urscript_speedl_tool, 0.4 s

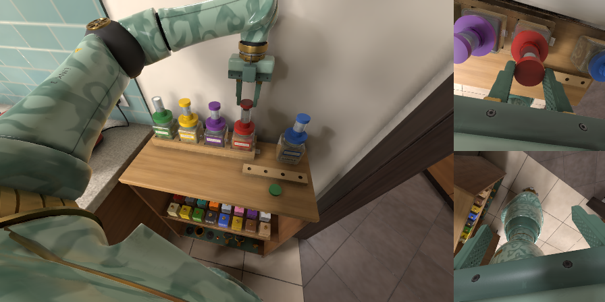R 403 139 -38, 1 100 0, 55 -1 -83, 110. L 62 244 424, 0 100 0, 98 0 -19, 38. Base. Head 27 48. Camera 462, 0 74 67, 100 0 0

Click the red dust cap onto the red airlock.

speedl(in_tool([0.000, 0.000, 0.000, 0.00, 0.00, 0.00]), a=5) # right
rq_move(0) # right
speedl(in_tool([-0.001, 0.001, 0.004, 0.00, 0.00, 0.00]), a=5) # left
rq_move(189) # left
set_base([0.000, 0.000, 0.000])
set_head([0.00, 0.00])
